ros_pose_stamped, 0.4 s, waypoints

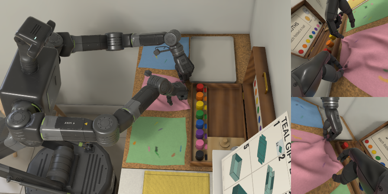R 637 106 54, 1 0 -100, 75 66 1, 50, tips 15 14 125, 24 79 126, 6 80 125, -10 41 66, -21 39 60. L 659 263 15, 1 -1 -100, -57 82 -1, 0, tips 15 -39 123, 16 -56 124, 7 -44 65, -10 -42 57, -22 -41 52. Base. Camera 713 -1015 1433, -12 63 -77, 99 10 -8
right_pose: {position: {x: 0.6374, y: 0.1064, z: 0.0544}, orientation: {x: 0.411, y: 0.912, z: 0.001, w: 0.004}}
right_gripper: {position: 0.0501}
right_thumb: {thumb_x: 0.0153, thumb_y: 0.0143, thumb_z: 0.1245}
right_index: {index_x: 0.0236, index_y: 0.0789, index_z: 0.1256}
right_middle: {middle_x: 0.0062, middle_y: 0.0799, middle_z: 0.1253}
right_ring: {ring_x: -0.0096, ring_y: 0.0405, ring_z: 0.0663}
right_little: {little_x: -0.0213, little_y: 0.0389, little_z: 0.0598}
left_pose: {position: {x: 0.6587, y: 0.2634, z: 0.0147}, orientation: {x: -0.301, y: 0.954, z: -0.005, w: 0.002}}
left_gripper: {position: 0.0000}
left_thumb: {thumb_x: 0.0155, thumb_y: -0.0391, thumb_z: 0.1228}
left_index: {index_x: 0.0162, index_y: -0.0562, index_z: 0.1245}
left_middle: {middle_x: 0.0068, middle_y: -0.0443, middle_z: 0.0649}
left_ring: {ring_x: -0.0100, ring_y: -0.0421, ring_z: 0.0575}
left_little: {little_x: -0.0217, little_y: -0.0415, little_z: 0.0523}
base: {forward: 0.0000, left: 0.0000, turn_left: 0.000}

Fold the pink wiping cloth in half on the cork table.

right_pose: {position: {x: 0.6396, y: 0.1082, z: 0.0485}, orientation: {x: 0.411, y: 0.912, z: 0.003, w: 0.000}}
right_gripper: {position: 0.0507}
right_thumb: {thumb_x: 0.0153, thumb_y: 0.0142, thumb_z: 0.1245}
right_index: {index_x: 0.0236, index_y: 0.0791, index_z: 0.1256}
right_middle: {middle_x: 0.0063, middle_y: 0.0802, middle_z: 0.1252}
right_ring: {ring_x: -0.0097, ring_y: 0.0406, ring_z: 0.0657}
right_little: {little_x: -0.0212, little_y: 0.0390, little_z: 0.0601}
left_pose: {position: {x: 0.6590, y: 0.2636, z: 0.0137}, orientation: {x: -0.301, y: 0.954, z: -0.005, w: 0.002}}
left_thumb: {thumb_x: 0.0163, thumb_y: -0.0407, thumb_z: 0.1223}
left_index: {index_x: 0.0169, index_y: -0.0535, index_z: 0.1235}
left_middle: {middle_x: 0.0068, middle_y: -0.0444, middle_z: 0.0649}
left_ring: {ring_x: -0.0105, ring_y: -0.0416, ring_z: 0.0580}
left_little: {little_x: -0.0214, little_y: -0.0415, little_z: 0.0522}
